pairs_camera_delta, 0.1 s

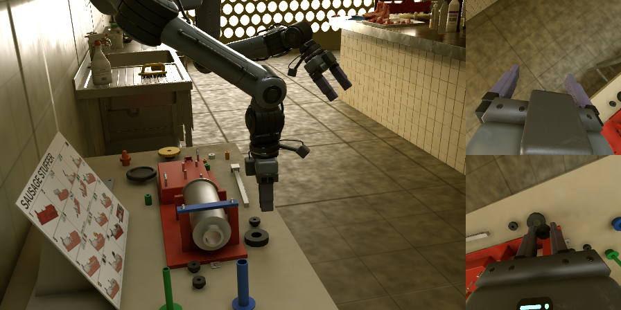R 79 113 1130, 5 93 36, 5 36 -93, 28. L 320 -194 1425, 59 80 -1, -57 41 -71, 94. Base. Camera 643, -4 -93 -37

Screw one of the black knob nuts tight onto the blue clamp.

R: position x=-36 y=-33 z=-13 rotation rx=+0.4 ry=-3.5 rz=-0.8 grip=-13 | L: position x=+0 y=+0 z=+0 | base forward=+0 left=+0 turn_left=+0.0
